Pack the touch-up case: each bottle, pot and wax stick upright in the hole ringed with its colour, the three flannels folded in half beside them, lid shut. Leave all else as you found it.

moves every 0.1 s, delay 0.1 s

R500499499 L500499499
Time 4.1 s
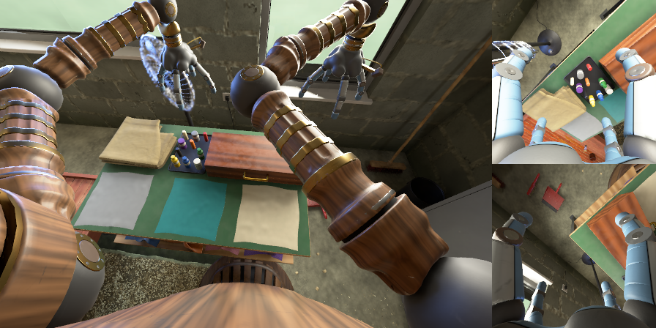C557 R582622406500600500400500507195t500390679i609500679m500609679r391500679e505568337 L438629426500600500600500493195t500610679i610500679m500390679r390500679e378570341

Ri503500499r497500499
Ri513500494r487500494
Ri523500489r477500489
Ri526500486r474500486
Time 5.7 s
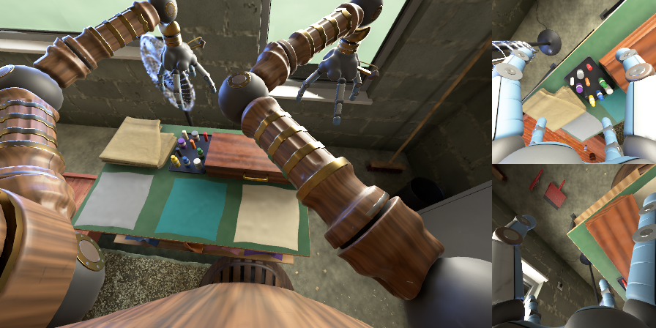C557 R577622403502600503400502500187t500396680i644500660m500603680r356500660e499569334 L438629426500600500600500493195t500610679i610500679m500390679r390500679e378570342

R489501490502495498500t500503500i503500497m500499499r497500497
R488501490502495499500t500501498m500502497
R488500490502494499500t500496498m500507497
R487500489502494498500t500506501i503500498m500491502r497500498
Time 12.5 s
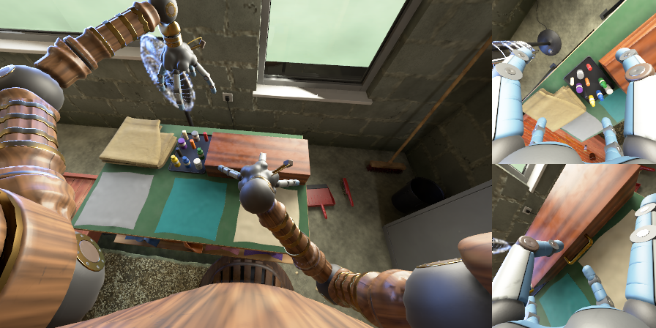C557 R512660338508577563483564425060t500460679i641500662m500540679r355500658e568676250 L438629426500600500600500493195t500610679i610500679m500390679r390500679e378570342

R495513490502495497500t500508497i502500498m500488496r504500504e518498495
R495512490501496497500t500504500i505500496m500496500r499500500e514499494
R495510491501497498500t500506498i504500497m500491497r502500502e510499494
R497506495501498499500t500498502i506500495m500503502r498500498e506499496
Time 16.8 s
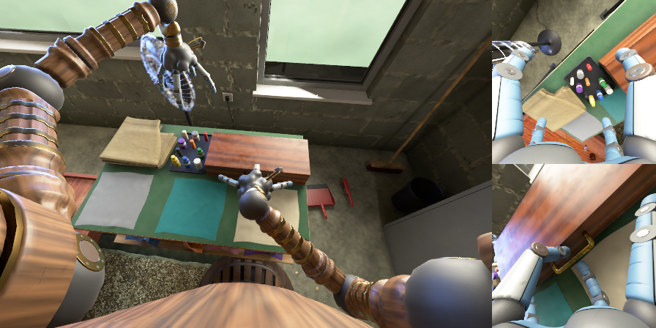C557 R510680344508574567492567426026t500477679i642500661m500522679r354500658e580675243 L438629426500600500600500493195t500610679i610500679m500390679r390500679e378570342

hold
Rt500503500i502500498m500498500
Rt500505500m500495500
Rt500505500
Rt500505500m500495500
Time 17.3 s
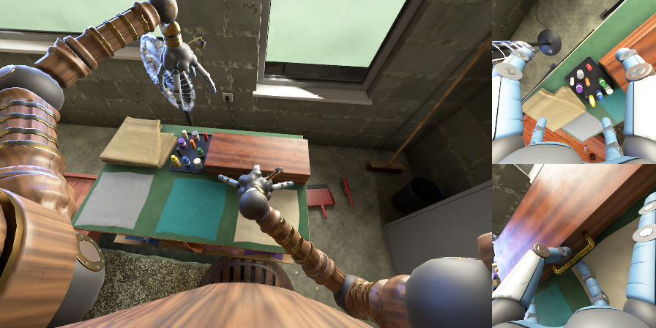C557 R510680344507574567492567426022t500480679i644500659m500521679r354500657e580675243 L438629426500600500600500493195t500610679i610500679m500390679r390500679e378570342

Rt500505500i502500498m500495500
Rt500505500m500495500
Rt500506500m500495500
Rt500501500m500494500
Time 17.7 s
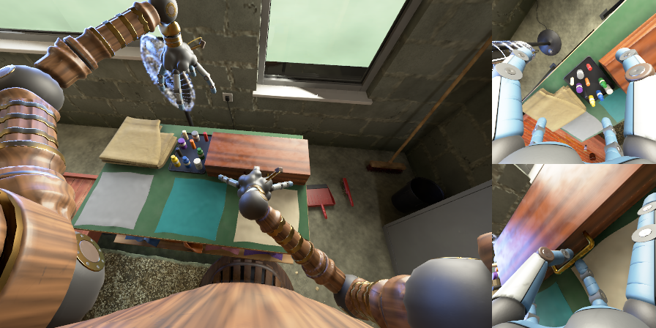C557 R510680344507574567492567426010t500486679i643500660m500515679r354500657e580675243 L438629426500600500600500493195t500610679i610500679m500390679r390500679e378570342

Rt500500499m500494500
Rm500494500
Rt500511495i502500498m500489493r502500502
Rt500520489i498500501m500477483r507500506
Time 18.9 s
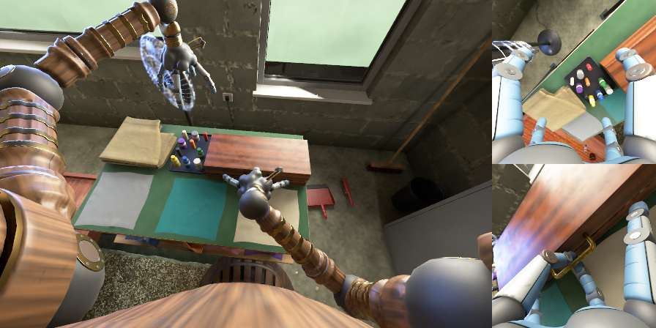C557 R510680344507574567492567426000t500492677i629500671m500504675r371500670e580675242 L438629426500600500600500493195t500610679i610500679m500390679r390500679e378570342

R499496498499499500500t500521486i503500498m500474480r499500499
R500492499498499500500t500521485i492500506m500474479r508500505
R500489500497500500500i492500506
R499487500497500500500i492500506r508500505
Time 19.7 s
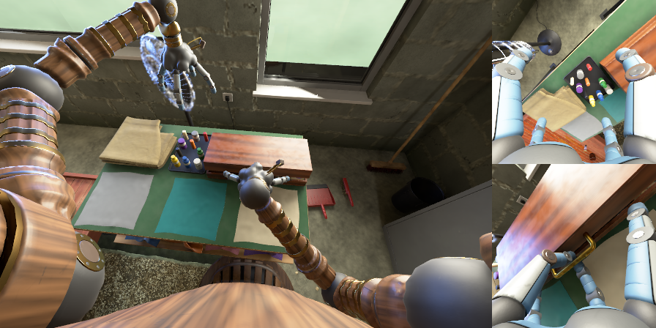C557 R510674346506579561492562422000t500491678i626500672m500504675r375500672e570676244 L438629426500600500600500493195t500610679i610500679m500390679r390500679e378570342

R500482504495500500500i497500502r506500503
R500481505495500501500i499500501r505500503
R500481506495500501500r504500502
R501481507495501500500i502500499
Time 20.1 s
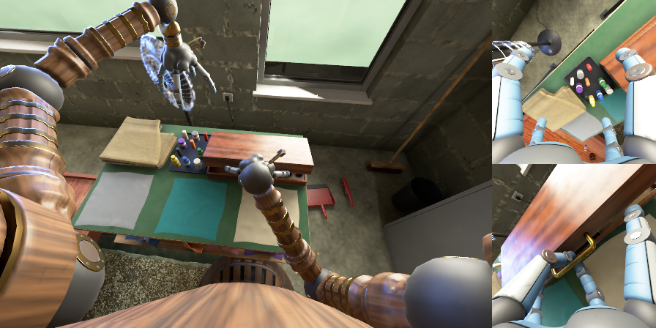C557 R510667348505583555492556417000t500491678i624500674m500504675r382500676e557676248 L438629426500600500600500493195t500610679i610500679m500390679r390500679e378570342

R500485505496501500500i504500498
R500489503497500500500e473496506
R500489504e472495502
R500489505499500500500e465493498
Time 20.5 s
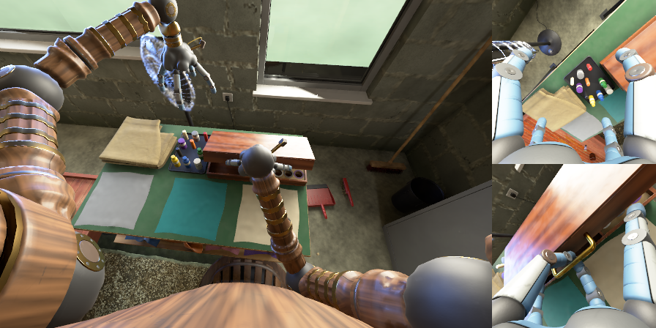C557 R511661351505587550491550414000t500491678i627500672m500504675r385500677e543674252 L438629426500600500600500493195t500610679i610500679m500390679r390500679e378570342

R500492502498501500500e459491494
R500491503496500500500e452487497
R501487506495500500500e443481502
R501485508495500500500e442476506
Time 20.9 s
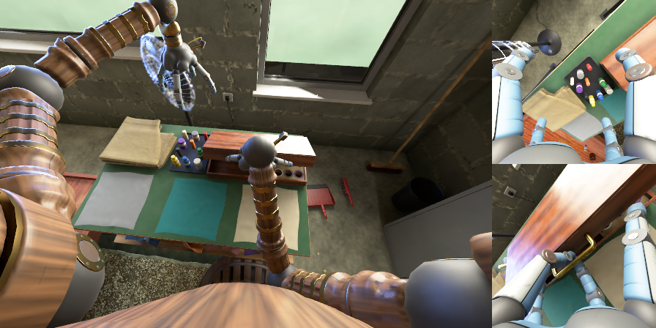C557 R511658353504589546491546412000t500491678i627500672m500504675r385500677e526670251 L438629426500600500600500493195t500610679i610500679m500390679r390500679e378570342

R501486508496500500500e448474509
R501486508496501500500e455475512
R501487508496501500500e462475513
R501488508497500500500e469477513
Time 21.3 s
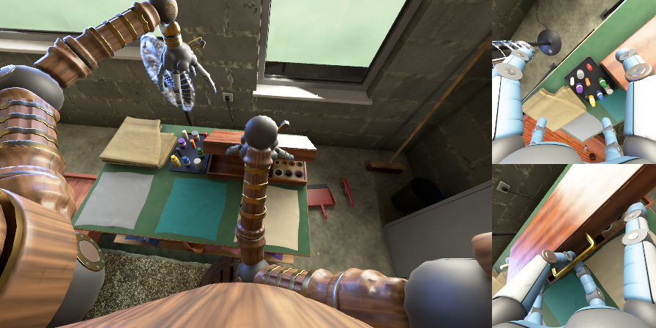C557 R512652357504592539491539409000t500491678i628500672m500504675r385500677e504660255 L438629426500600500600500493195t500610679i610500679m500390679r390500679e378570342

R501490507498500500500e474480512
R501491506498500500500e479482511
R501492505498500500500e483484510
R501494502e490491505
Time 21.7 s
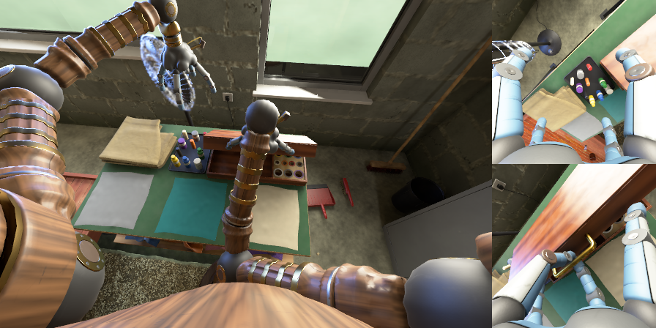C557 R512649361503594535491535407000t500491678i628500672m500504675r385500677e492651260 L438629426500600500600500493195t500610679i610500679m500390679r390500679e378570342

hold
hold
hold
R502496501499501500500e493493505
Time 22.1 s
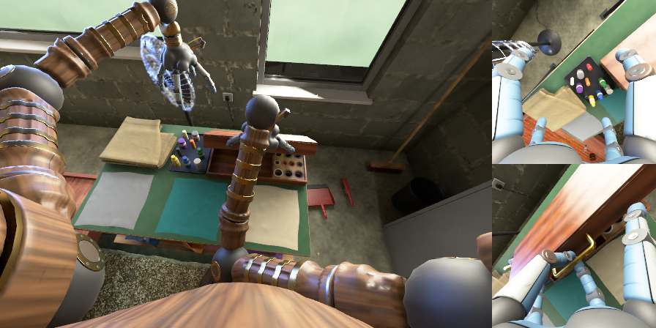C557 R512648362503594534491534406000t500491678i627500672m500504675r385500677e490649261 L438629426500600500600500493195t500610679i610500679m500390679r390500679e378570342

R503493504498502500500e486486509
R503492506497501500500e484482512
R502491508497500500500e483479515
R503490510497500500500e480474517
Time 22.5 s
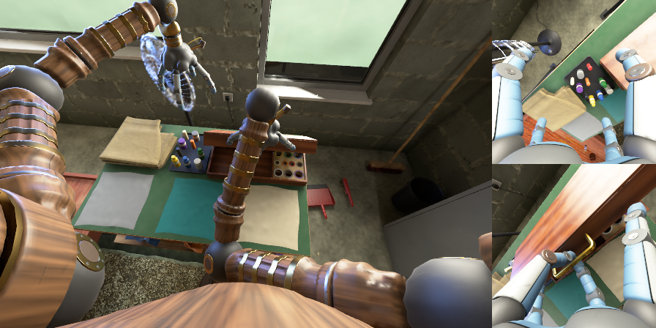C557 R513646364504595530489531405000t500491678i628500672m500504675r385500677e486644264 L438629426500600500600500493195t500610679i610500679m500390679r390500679e378570342

R503489511496500501500e478469519
R503488513495501501500e478466521
R503489514495501500500e480464522
R504489515495500500500e482463522
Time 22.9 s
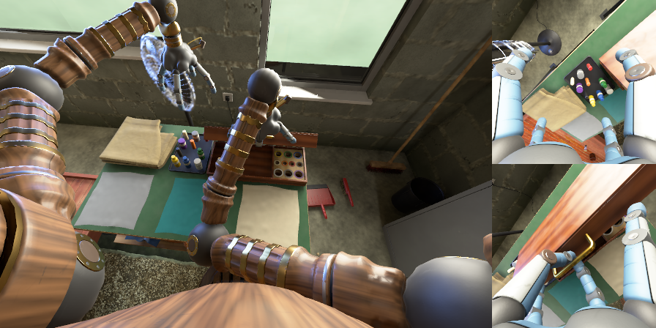C557 R513642370503597523489523403000t500491678i628500672m500504675r385500677e476631272 L438629426500600500600500493195t500610679i610500679m500390679r390500679e378570342

R504489516495500501500e485462524
R503490517495500501500e488462525
R504490518495500500500e491462525
R504491519495500500500e494461526
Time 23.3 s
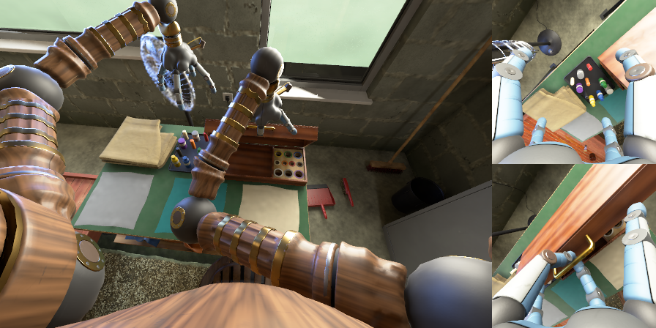C557 R514638378502599515489515402000t500491678i628500672m500504675r385500677e470614282 L438629426500600500600500493195t500610679i610500679m500390679r390500679e378570342

R504492519495500501500e497462526
R503493519495500501500e499463525
R503494519494500500500e502465525
R503495519495500500500e504465525
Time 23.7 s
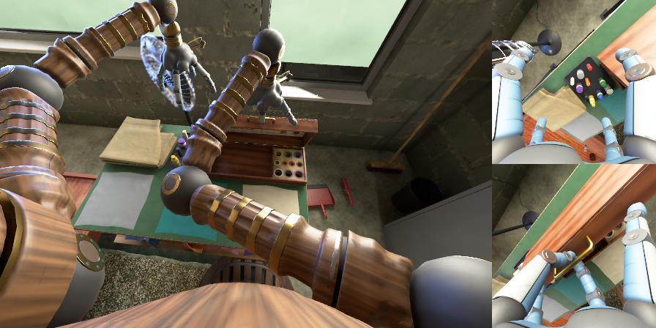C557 R515635387501600505489505401000t500491678i628500672m500504675r385500677e468597293 L438629426500600500600500493195t500610679i610500679m500390679r390500679e378570342

R504496519495500501500e506466524
R504496518495500501500e509468524
R503498517496500501500e510471522
R503499516496500501500e512473522
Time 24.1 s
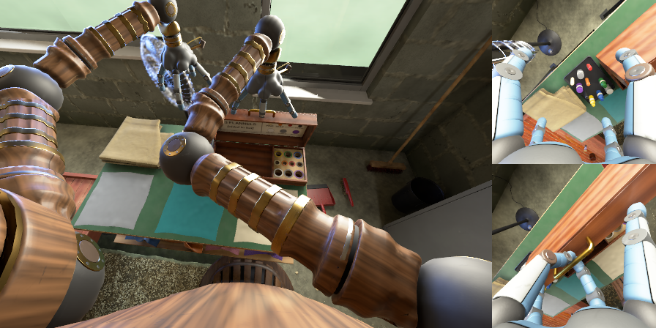C557 R516634395500600496489496401000t500491678i628500672m500504675r385500677e470582304 L438629426500600500600500493195t500610679i610500679m500390679r390500679e378570342

R503499515496500500500e512476519
R502499513497500500500e513485518
R502499511497500501500e514493517
R502499510498500501500
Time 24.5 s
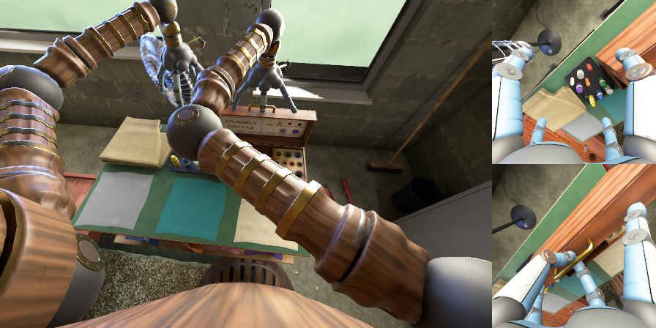C557 R517635402499599489489490401000t500491678i628500672m500504675r385500677e475572312 L438629426500600500600500493195t500610679i610500679m500390679r390500679e378570341

R502499507499500500500
R501499503499500500500
hold
hold
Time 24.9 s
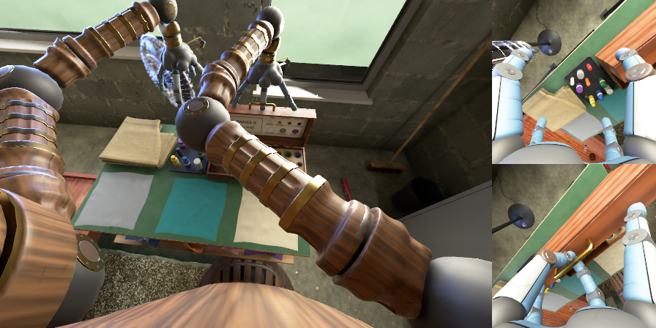C557 R517635405499599487489487402000t500491678i628500672m500504675r385500677e479571317 L438629426500600500600500493195t500610679i610500679m500390679r390500679e378570341

hold
R501499500
R501499502500500501500
R501500504
R501500504499500501500
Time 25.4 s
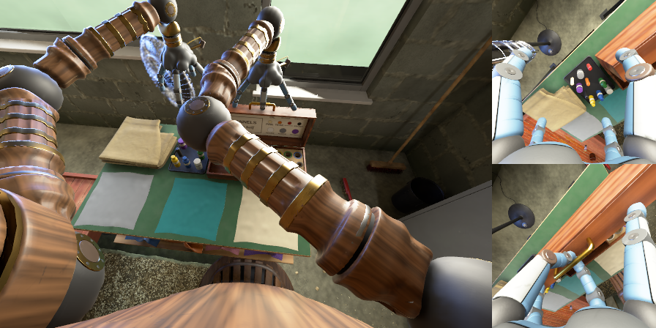C557 R517635405499599487489487402000t500491678i628500672m500504675r385500677e480571318 L438629426500600500600500493195t500610679i610500679m500390679r390500679e378570341

R501499504
R502500504499500500500
R502500504499500500500
R501500503499500501500
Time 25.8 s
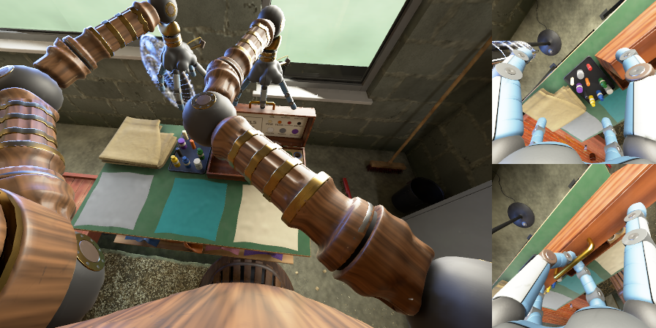C557 R518636408498599485489485402000t500491678i628500672m500504675r385500677e483570320 L438629426500600500600500493195t500610679i610500679m500390679r390500679e378570341

R501500503499500501500
R502500504499500500500
R502500504499500500500e510494510
R501500503499500500500e509489510
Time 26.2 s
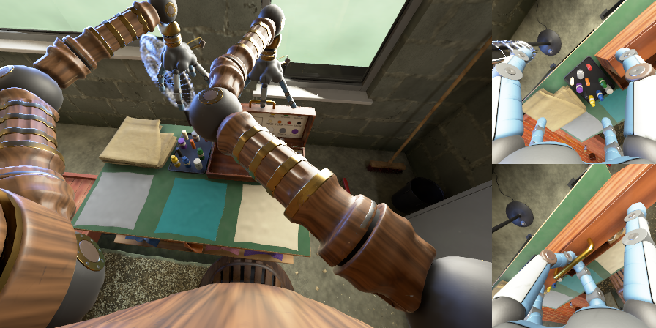C557 R518636410498598483489483402000t500491678i628500672m500504675r385500677e485570323 L438629426500600500600500493195t500610679i610500679m500390679r390500679e378570341

R501499503499500500500e509489509
R501499504499500500500
R501499504499500501500
R502500503499500501500
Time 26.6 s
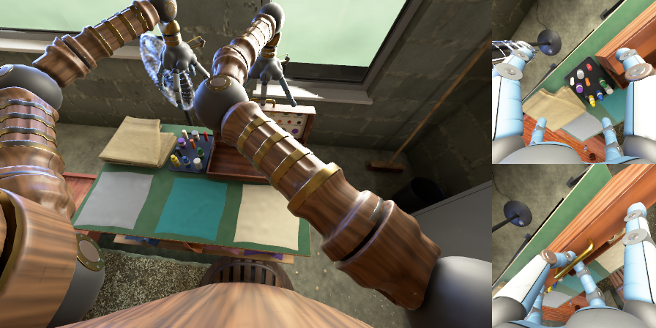C557 R518636412498598480489480403000t500491678i628500672m500504675r385500677e488566326 L438628426500600500600500493195t500610679i610500679m500390679r390500679e378570341

R502500504499500500500
R501500504499500500500
R501500503499500500500
R502500503499500501500
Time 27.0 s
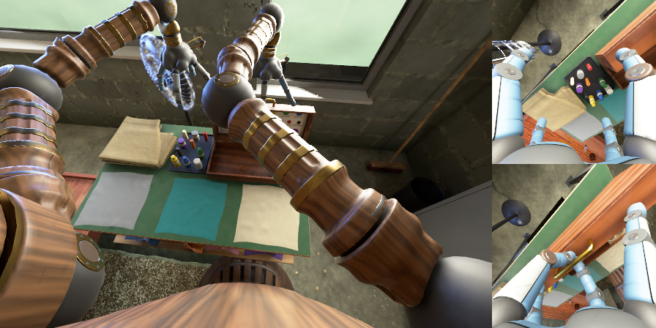C557 R518637414497598478489478403000t500491678i628500672m500504675r385500677e492566328 L438628426500600500600500493195t500610679i610500679m500390679r390500679e378570341

R501501504499500501500
R501501504499500500500
R502500503499500500500
R501500503499500501500
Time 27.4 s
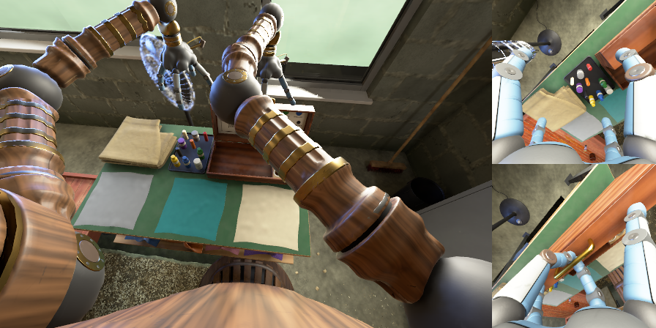C557 R518638416497597476489476404000t500491678i628500672m500504675r385500677e496566331 L438628426500600500600500493195t500610679i610500679m500390679r390500679e378570341

R501500503499500501500
R502501504499500500500
R502501504498500500500
R501501504
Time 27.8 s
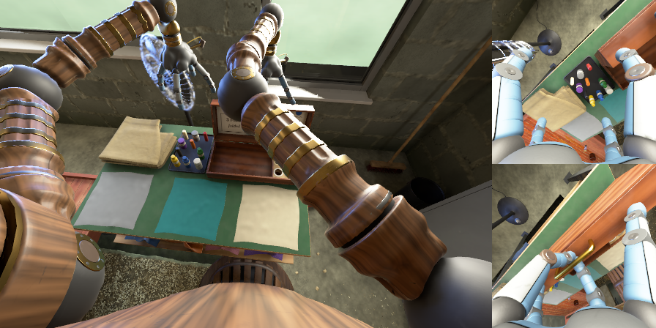C557 R519638418497597474490474404000t500491678i628500672m500504675r385500677e499567334 L438628426500600500600500493195t500610679i610500679m500390679r390500679e378570342

R502502505499501501500
R502502504
R502502504499500500500
R501502504498500500500
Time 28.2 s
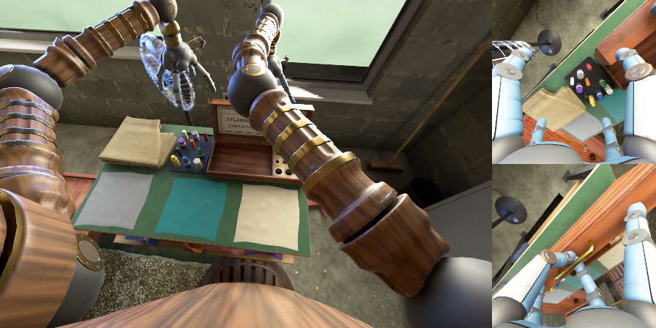C557 R519639420496596472489471405000t500491678i628500672m500504675r385500677e504567337 L438628426500600500600500493195t500610679i610500679m500390679r390500679e378570341

R501501502
hold
hold
R500499498t500519486i503500498m500476481r498500499
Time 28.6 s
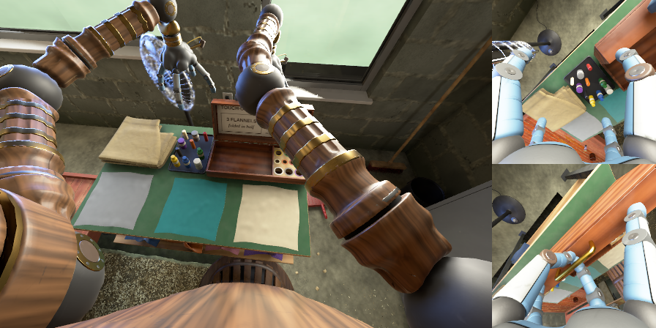C557 R519640422496595470489470405000t500491678i628500672m500504675r385500677e508567339 L438628426500600500600500493195t500610679i610500679m500390679r390500679e378570341

Rt500506493i505500496m500491491r488500494
Rt500486501i512500491m500514501r477500487
Rt500483501m500525504r478500487
Rt500483502i511500492m500525505r484500489
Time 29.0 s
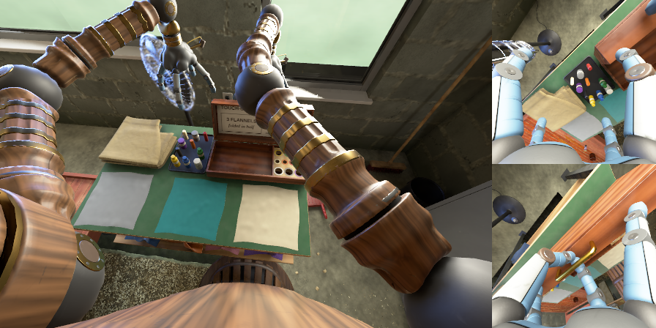C557 R519640422496595470489470405000t500489676i629500671m500507674r374500672e508567339 L438628426500600500600500493195t500610679i610500679m500390679r390500679e378570341

Rt500489501m500518503r489500491
Rt500495501i505500496m500506501
Rt500498501i505500496m500500501
Ri505500496m500497500
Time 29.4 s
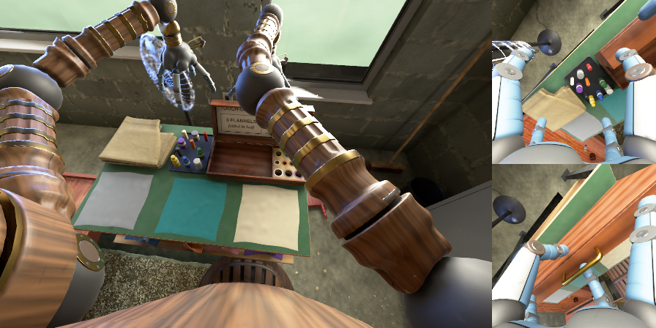C557 R519640422496595470489470405041t500471678i639500663m500532679r356500659e508567339 L438628426500600500600500493195t500610679i610500679m500390679r390500679e378570341

Rt500501500i505500496m500496500r499500499
Ri504500496m499496499
Rt500501500
hold
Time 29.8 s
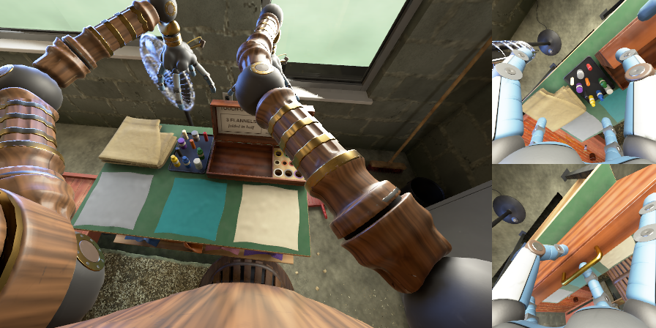C557 R519640422496595470489470405037t500472679i644500659m500528679r354500658e508567339 L438628426500600500600500493195t500610679i610500679m500390679r390500679e378570341

Rm501500500
Rm500501500
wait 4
R501499498
hold
R501499498
hold
hold
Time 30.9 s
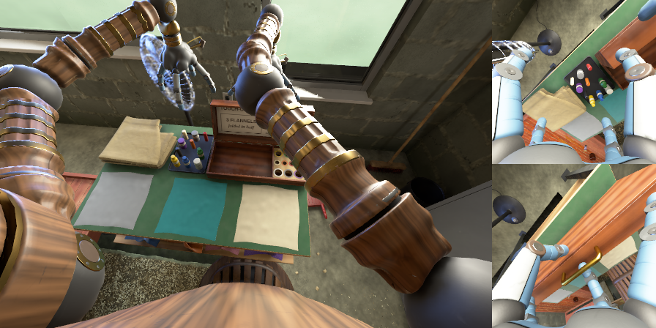C557 R519640421496595470489470405036t500472679i646500657m500528679r354500657e508567339 L438628426500600500600500493195t500610679i610500679m500390679r390500679e378570341

R501490501t500499500m500501500
R501480503t500498500m500502500
R501474503
R502472500502501499500
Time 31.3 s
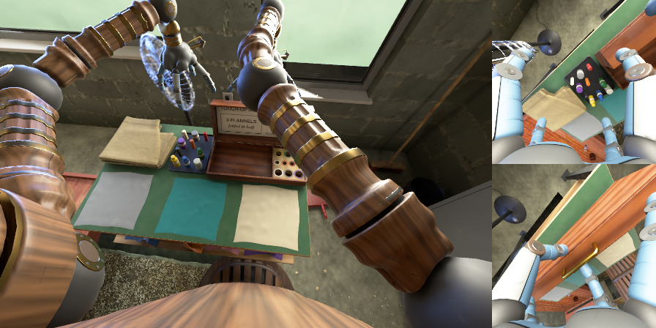C557 R519634423496595470489470405040t500471679i646500658m500531679r354500657e509565339 L438628426500600500600500493195t500610679i610500679m500390679r390500679e378570341

R505472495504503498500
R507471490507504498500
R510472483508504498500e471478482
R514474477507504498500e471477478
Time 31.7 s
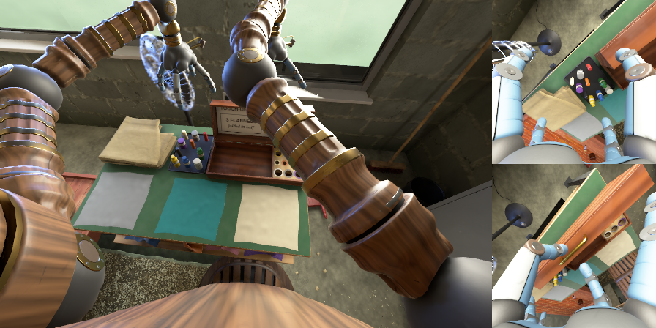C558 R522622421497598478484478404040t500470679i646500657m500530679r354500657e502558335 L438628426500600500600500493195t500610679i610500679m500390679r390500679e378570341

R517478473506504498500
R519482471506504497500
R519485472505503497500
R516489475504502498500
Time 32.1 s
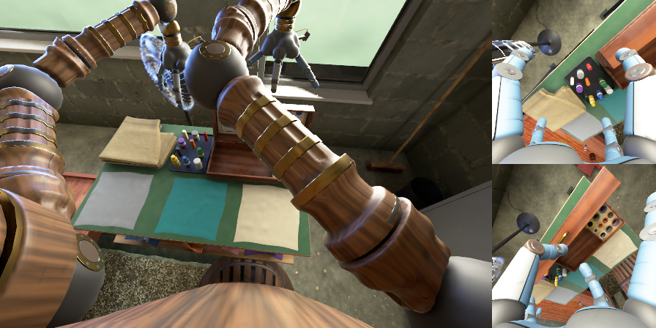C557 R529613410498599489477489403040t500470679i646500657m500530679r354500657e488550324 L438628426500600500600500493195t500610679i610500679m500390679r390500679e378570342

R509494485
R503499494
R501501499499500499500
hold
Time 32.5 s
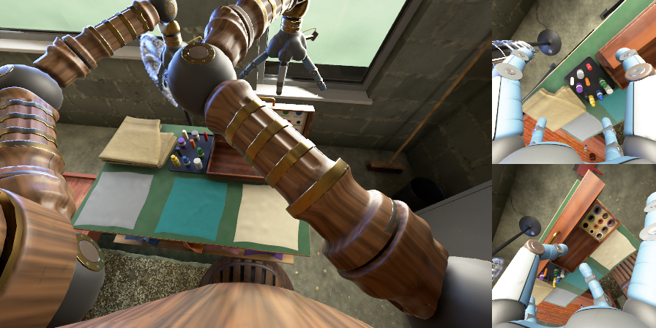C557 R532611405499600492476492403040t500470679i646500657m500530679r354500657e483549319 L438628426500600500600500493195t500610679i610500679m500390679r390500679e378570342

hold
hold
R502499500501500499500
R503500502502499499500
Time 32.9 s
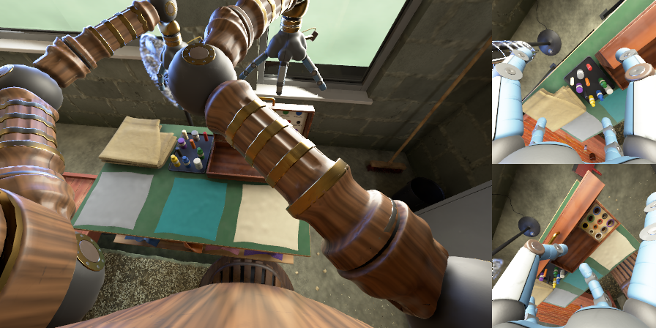C557 R532611405500600491476491403040t500470679i646500657m500530679r354500657e483549319 L438628426500600500600500493195t500610679i610500679m500390679r390500679e378570342

R504501504503499498500e501499501
R505501506504499497500e500496499
R506501507506498497500e500496500
R507501509507498497500e499499499
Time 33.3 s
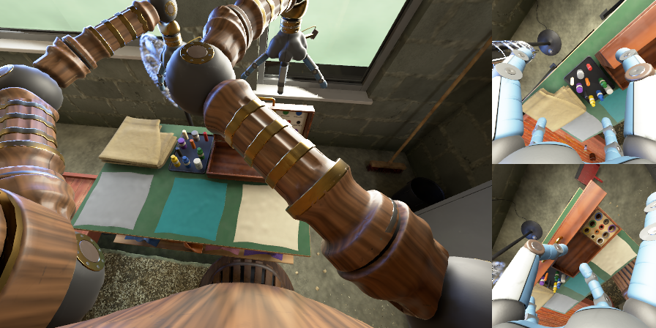C557 R534612408503600496477497403040t500470679i646500657m500530679r354500657e482548319 L438628426500600500600500493195t500610679i610500679m500390679r390500679e378570342

R509500511507498496500e500499500
R510500512508498494500e498498498
R510499514509497494500e497497496
R510498515510497494500e497497496
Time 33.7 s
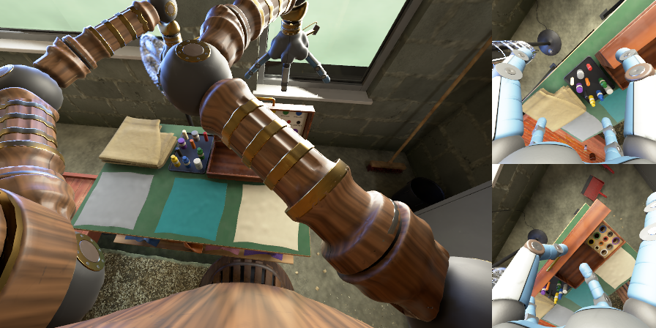C557 R538612414510599508481509402040t500470679i646500657m500530679r354500657e481547317 L438629426500600500600500493195t500610679i610500679m500390679r390500679e378570342

R512497515511497493500e496497495
R513495516511497491500e495497494
R513493517512496491500e495495493
R512491518512496491500e495496493
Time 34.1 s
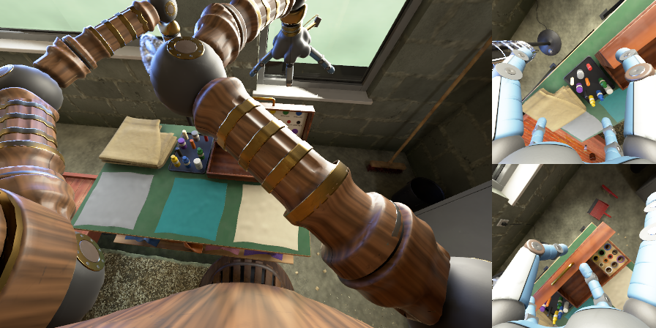C557 R544611422520595523488526404040t500470679i646500657m500530679r354500657e479545315 L438629426500600500600500493195t500610679i610500679m500390679r390500679e378570342

R513489517513496490500e495496493
R513487517513496489500e494495491
R512485516513496488500e494497492
R511483516513496488500e494497492
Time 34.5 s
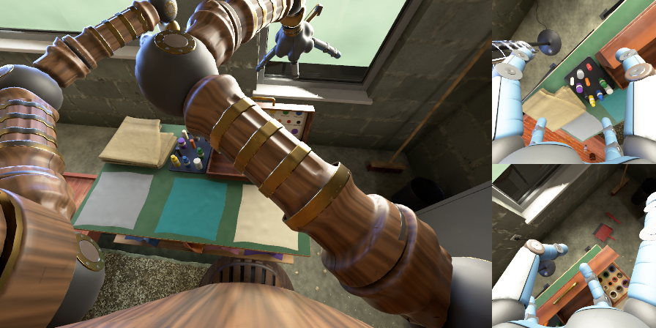C557 R549605431532585542499544410040t500470679i646500657m500530679r354500657e477541311 L438628426500600500600500493195t500610679i610500679m500390679r390500679e378570342

R511481515514496488500e495495492
R510478514514496487500e495496492
R508476512513496487500e494497491
R508474510513496487500e495496492
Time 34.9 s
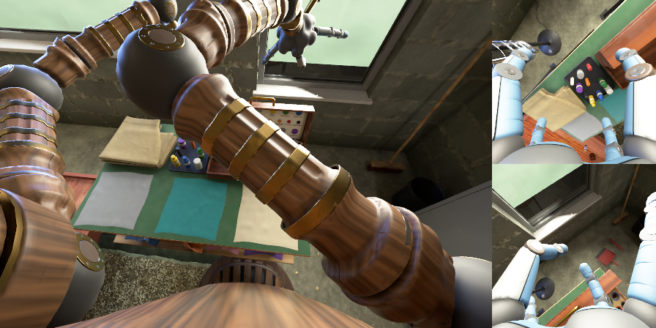C557 R554596439543568559515560421040t500470679i646500657m500530679r354500657e474538307 L438628426500600500600500493195t500610679i610500679m500390679r390500679e378570342

R506473508513496487500e495496491
R504472506513497486500e495497491
R502471504513497486500e495498492
R500471502513497487500e495498492
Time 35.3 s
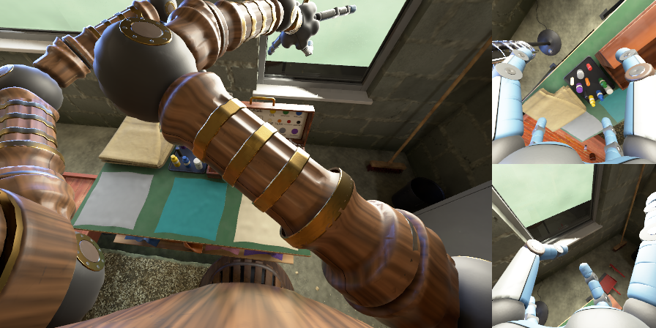C557 R556583444551546573532569435040t500470679i646500657m500530679r354500657e472535302 L438628426500600500600500493195t500610679i610500679m500390679r390500679e378570342

R500470500512497487500
R503469499513498488500
R513465496515502490500e499502499
R525465493515505493500e500508504
